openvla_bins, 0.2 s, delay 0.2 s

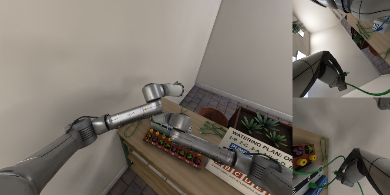R 74 122 780, 8 1 100, -99 -10 8, 0, tips 17 40 133, 18 62 135, 7 49 68, -11 46 60. L 177 -62 723, 24 -36 90, -96 -18 19, 0, tips 18 -39 122, 19 -61 124, 7 -49 68, -11 -47 60. Base. Head 0 42. Camera 816, 0 -74 -67

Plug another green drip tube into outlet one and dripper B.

129 132 148 128 128 128 0 128 128 128 128 128 128 128 128 128 128 128 128 128 135 135 128 129 129 0 128 128 128 128 128 128 128 128 128 128 128 128 128 128 128 128 128
